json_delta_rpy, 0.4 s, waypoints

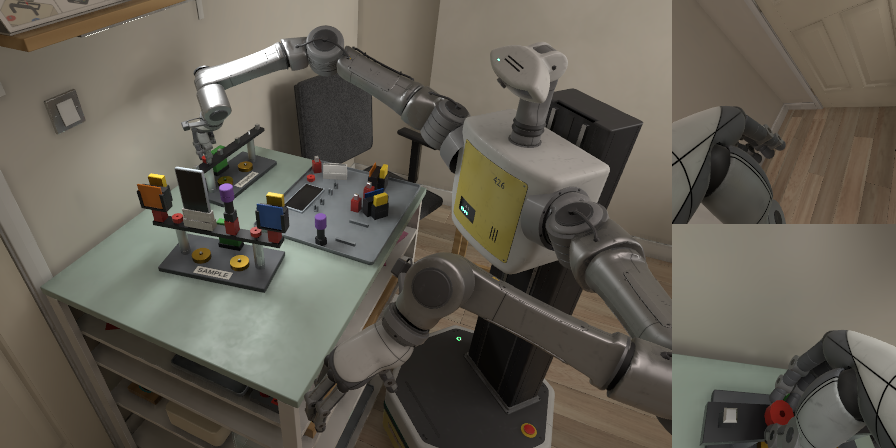R 666 -629 140, 1 1 -100, 19 -98 -1, 20, tips 16 32 134, 26 67 135, 7 69 135, -11 45 62. L 604 339 233, 0 0 -100, -100 0 0, 104, tips 9 10 133, 25 -112 135, 6 -113 135, -11 -113 131. Base. Camera 784 713 872, -30 -74 -61, -93 38 0

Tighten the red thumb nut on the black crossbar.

{"right": {"position": {"x": -0.2, "y": 0.2, "z": -0.2}, "rotation": {"roll": -0.5, "pitch": 0.4, "yaw": -40.4}, "grip": 0.20, "thumb": {"thumb_x": -0.1, "thumb_y": 0.6, "thumb_z": -0.5}, "index": {"index_x": 0.0, "index_y": 0.6, "index_z": 0.5}, "middle": {"middle_x": 0.0, "middle_y": 0.6, "middle_z": 0.7}, "ring": {"ring_x": 0.0, "ring_y": -0.8, "ring_z": 1.5}}, "left": {"position": {"x": -0.1, "y": 0.3, "z": -0.1}}, "base": {"forward": -0.3, "left": 0.0, "turn_left": 0.0}}
